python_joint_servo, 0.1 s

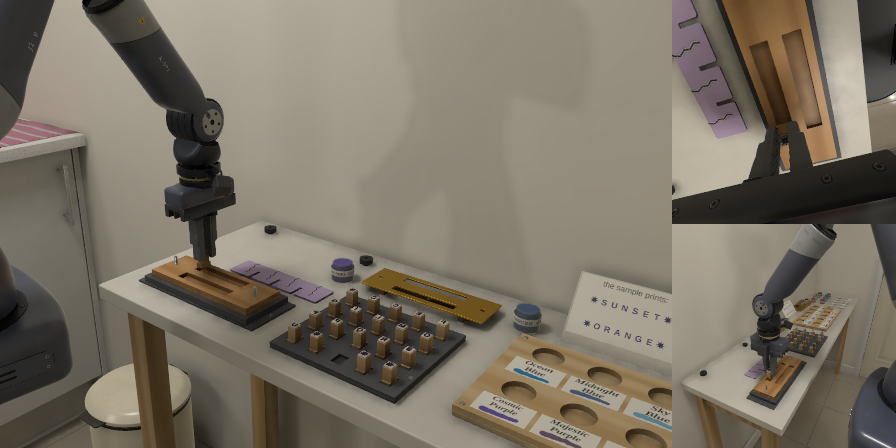R joints -9 42 102 0 36 91, 453 62 60, 0 0 -100, -99 -14 0, 13. Torso joints 547. Camera -95 -801 493, 66 66 -36, 71 -70 1
arm.servo_j([-0.158, 0.735, 1.773, -0.005, 0.632, 1.596])
arm.gripper.move(0.013)
torso.move(0.547)

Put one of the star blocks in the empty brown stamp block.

arm.servo_j([-0.165, 0.743, 1.774, -0.005, 0.623, 1.603])
arm.gripper.move(0.007)
